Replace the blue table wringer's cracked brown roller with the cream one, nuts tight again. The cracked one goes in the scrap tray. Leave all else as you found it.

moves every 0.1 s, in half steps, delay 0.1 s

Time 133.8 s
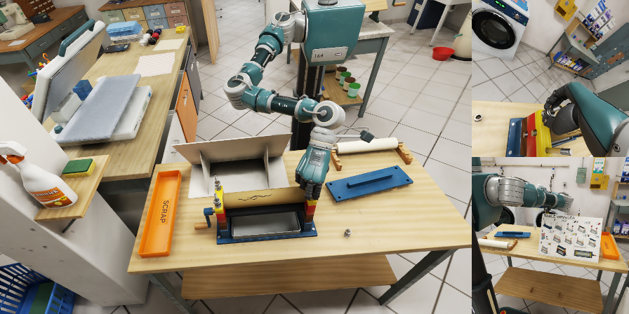C544 R543646356497600496453495412010t516533624i523558624m506559625r491540560l479540554e496606438

R503432503r499501498l500501498e500470492
R502426502
R505432503t500512496m500494497
R519448512r500501499l500501499
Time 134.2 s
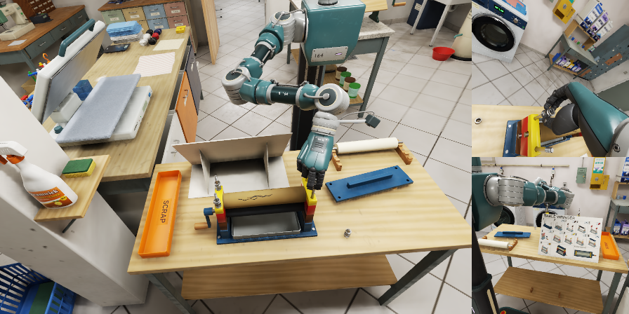C544 R543633356497600496453495412010t516533624i523558624m506559625r490541557l479541552e496600437

R538470524m500493497
R563492541r500501499
R574510555
R563540568500500500500e510526500
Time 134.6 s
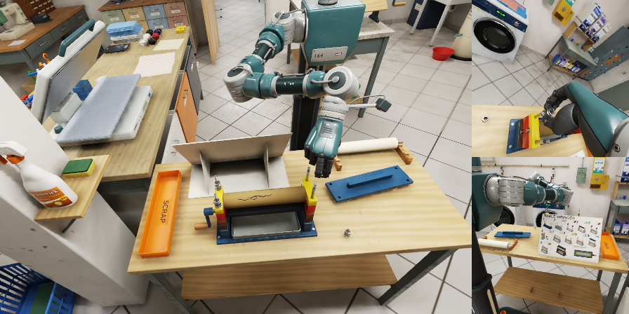C544 R548626359497600496453495412010t515534624i523558624m506559625r490542556l478542551e499597435

R539568573e493538514
R518590578t500513496r500501499e481550525
R507598578e478556532
R505604577e477556534
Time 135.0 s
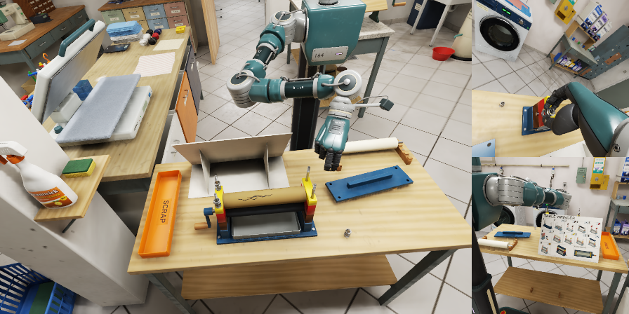C544 R559638374497600495453495412010t515534624i523558624m506559625r490542556l478542551e499605436

R507604576e481554535
R507602576e484554537
R507600576e486552538
R505602575e488550538
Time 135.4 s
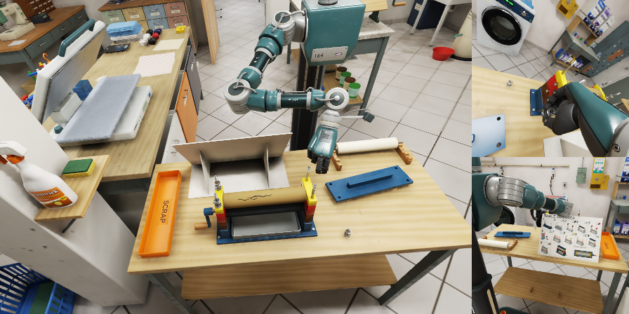C544 R559656387497600495453495412010t515534624i524558624m506559625r490543556l478542551e495616443

R506604572e492550539
R505602560e498548535
R506598544e501542531
R503584524500500498500e503532522
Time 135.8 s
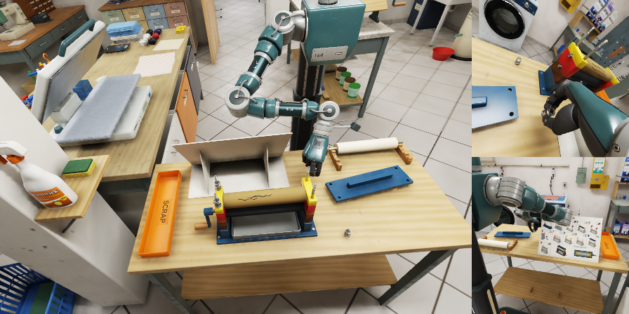C544 R560680403497600496453495412010t515534624i524558624m506559625r490543556l478542551e494626451

R503564512e504522516
R501542504t500514495m499492496
R502526502
R502518502
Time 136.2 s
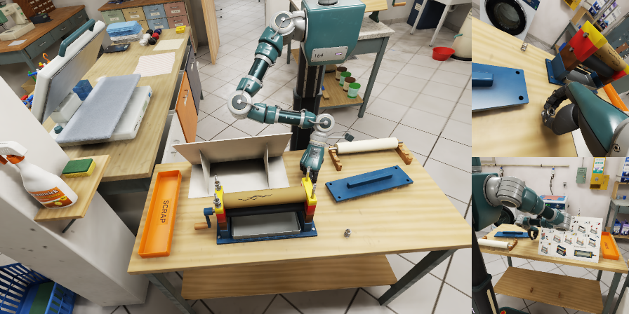C544 R560694406498600495453495412010t515534624i524558624m506559625r490543556l478542551e495631454

R502516502
hold
hold
Rt500515495i499493498m500491496
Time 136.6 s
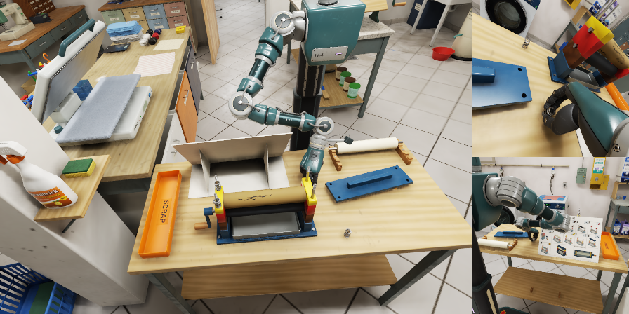C544 R560697406498600495453495412009t515535623i524559624m505559624r490543556l478542551e496633455

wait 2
Ri499494498
R500500502t500511497i499496499m500493498
Rt500504499i500499500m500498499
Rt500499500i500501500m500501500
Rt500499500i500501500
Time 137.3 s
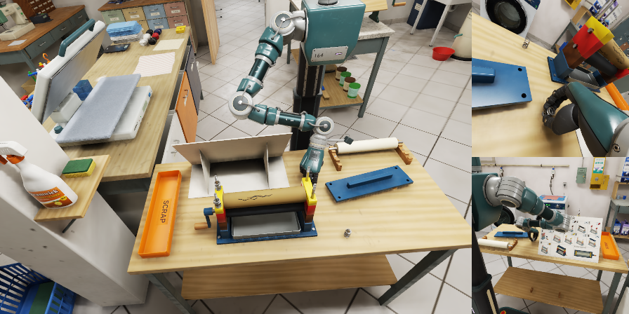C544 R560696406498600495453495412011t515534624i524559625m505560625r490543556l478542551e496633455

Rt500498500i500502500m500502500
Rt500498500i500502500m500502500
Rt500494500i500507500m500506500r500499502l500499501
Rm500506500r500497503
Ri500505500m501505500r500499506l501498505
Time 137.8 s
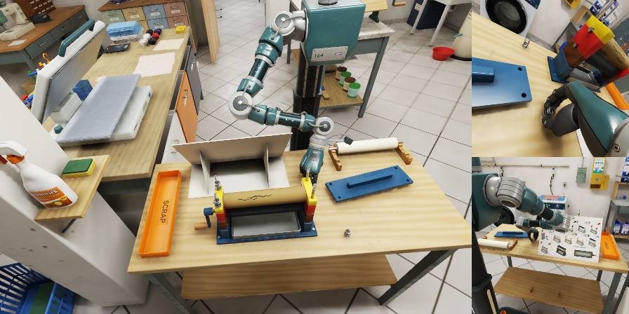C544 R560697406498600496453495412018t515530624i524563625m505563625r490542556l478541551e496633455

Rr500499504l501499504
R502496502t500499501m501501501
R502486502t500499501r500501504l500500502
R502474502r500501504
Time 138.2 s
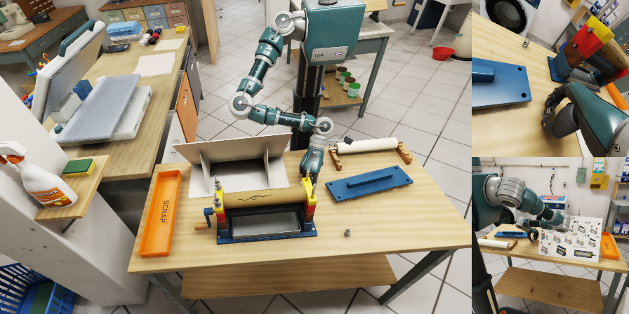C544 R560697406498600496453495412027t515526624i524568625m506568625r490540561l479540555e496633455

R500464502l500500502
R500456502t500497500i499503501m500502500r500500502l500500502
R502440502t500496500i499504501m500503500r500499501e491474486
R502424502t500497500i500503500l500500501
